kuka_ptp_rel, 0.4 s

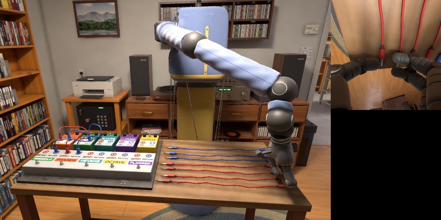R joints 83 -19 -121 33 -59 36 -30, 861 312 43, -16 26 -95, -99 -5 15, 22, tips 0 -23 159, 15 22 160, -15 22 160. Torso joints 814. Base. Camera 1542 -36 537, -94 -13 -33, -13 99 -1

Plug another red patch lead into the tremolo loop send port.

PTP_REL {A1 -0.94, A2 2.96, A3 2.54, A4 6.27, A5 3.96, A6 -9.86, A7 1.68}
GRIP(22.3)
